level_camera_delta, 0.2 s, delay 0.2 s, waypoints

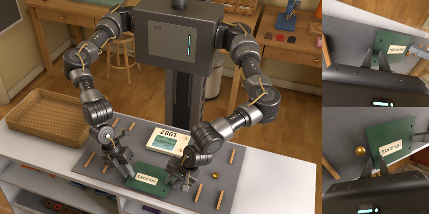R -128 1017 776, 39 91 -15, 85 -42 -32, 20. L 30 1018 736, -40 91 15, -85 -42 32, 19. Base. Camera 1053, 0 66 75, 100 1 0

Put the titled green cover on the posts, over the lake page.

R506506498 L494506502500500500500 B500500500
